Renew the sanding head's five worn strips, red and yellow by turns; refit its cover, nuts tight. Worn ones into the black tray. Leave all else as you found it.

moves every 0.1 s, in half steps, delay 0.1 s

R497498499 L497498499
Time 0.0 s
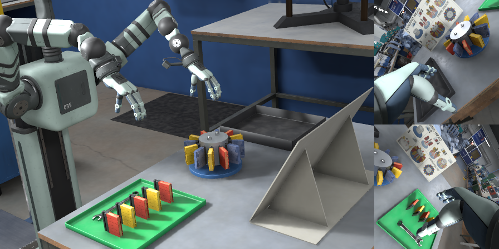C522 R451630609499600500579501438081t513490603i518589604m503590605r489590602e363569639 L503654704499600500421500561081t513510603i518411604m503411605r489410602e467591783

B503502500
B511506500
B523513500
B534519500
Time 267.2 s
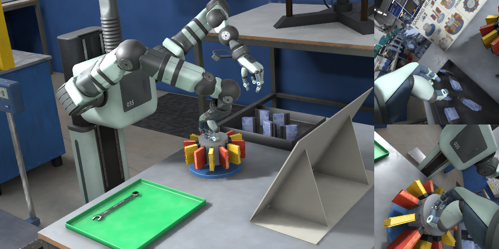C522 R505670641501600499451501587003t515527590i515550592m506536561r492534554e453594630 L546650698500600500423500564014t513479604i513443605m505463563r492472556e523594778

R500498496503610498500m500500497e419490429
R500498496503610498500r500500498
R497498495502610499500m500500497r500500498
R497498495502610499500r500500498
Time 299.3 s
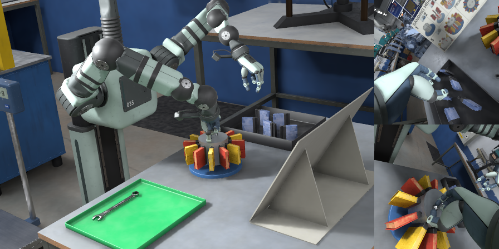C522 R505670641501600500520500598004t514527590i515551591m505537562r492534555e438588619 L546650698500600500423500564014t513479604i513443605m505463563r492472556e523594778

R495500496502604499500t501505498i501494498m500500497r500500498
R495500496502606499500m500500497r500500498
R495500496502606499500r500500498
R493500497502606499500i501494498m500500497r500500498
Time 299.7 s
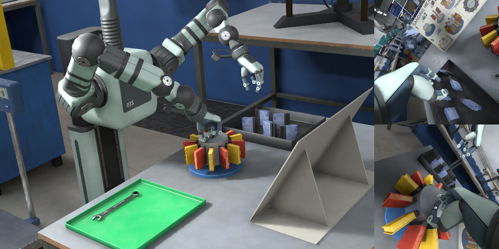C522 R505670640501600500580499560003t514528590i515550591m506537558r492534552e426583616 L546650698500600500423500564014t513479604i513443605m505463563r492472556e523594778

R493500497502596499500r500500498e513466546
R494500499500582500500m500500498r500500498
R496500500500564500500i501493497m500501498r500501498
R495500503502548499500r500501498
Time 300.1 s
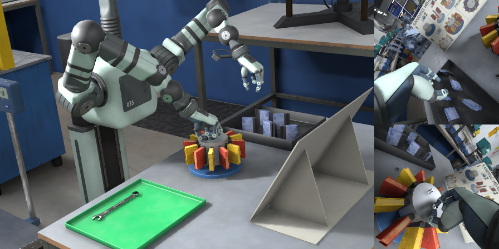C522 R504670639501600500600499493003t514528590i515550592m506537555r492534549e427575626 L546650698500600500423500564014t513479604i513443605m505463563r492472556e523594778

R496500505502528499500
R496500505500510500500
Ri501495497m500500499r500501499
hold
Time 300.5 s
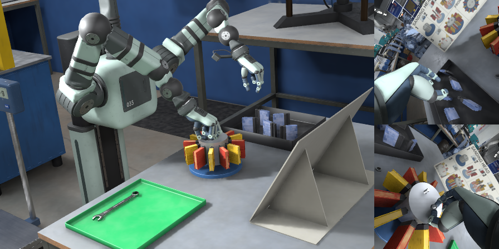C522 R504670639502600500595498470003t513528590i515549591m506538553r492535548e430573632 L546650697500600500423500564014t513479604i513443605m505463563r492472556e523594778

R498500504
Lt500502501i500497501
Lt499510502i499487502
Lt499521501i499479501r500498500
Rt503506498i501493497 Lt500525499i500474498r500496500
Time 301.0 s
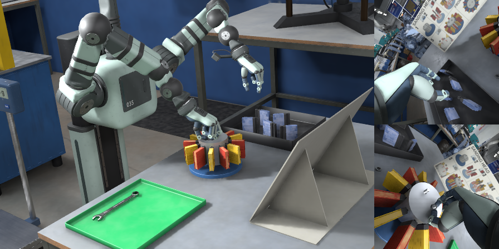C522 R504670639502600500595498470003t513528590i515549591m506538552r492536547e431573632 L546650698500600500423500564024t513485606i512434607m505463563r492472556e523594778

Lt500521497i501481496r500495499
Lr500497500
Lr500498500
hold
